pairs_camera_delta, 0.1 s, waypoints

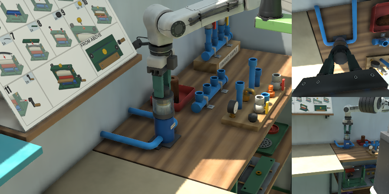R 50 -22 1470, 5 88 47, 45 -44 78, 40. Base. Camera 849, -5 -88 -47

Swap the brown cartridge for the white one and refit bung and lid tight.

position x=+0 y=-1 z=-1 rotation rx=+2.9 ry=+48.2 rz=+25.5 grip=-9 | base forward=+0 left=+0 turn_left=+0.0
